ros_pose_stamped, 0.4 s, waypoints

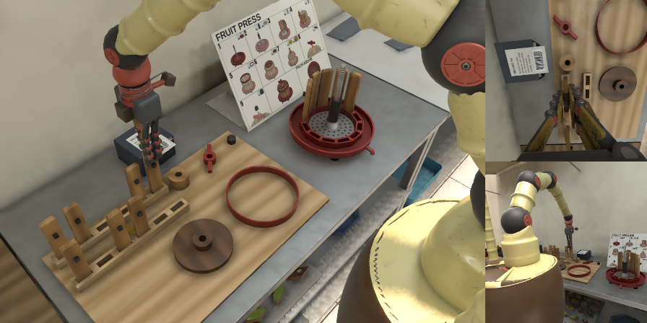R 674 237 168, -1 -1 -100, -99 -15 1, 11. Base. Camera -13 509 884, 54 -43 -72, -61 -79 1
pose: {position: {x: 0.6741, y: 0.2372, z: 0.1677}, orientation: {x: 0.758, y: -0.652, z: 0.000, w: 0.004}}
gripper: {position: 0.0110}
base: {forward: 0.0000, left: 0.0000, turn_left: 0.000}

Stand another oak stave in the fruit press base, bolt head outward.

pose: {position: {x: 0.6673, y: 0.1922, z: 0.2314}, orientation: {x: 0.688, y: -0.726, z: -0.002, w: 0.003}}
gripper: {position: 0.0082}
base: {forward: -0.0003, left: 0.0001, turn_left: 0.000}
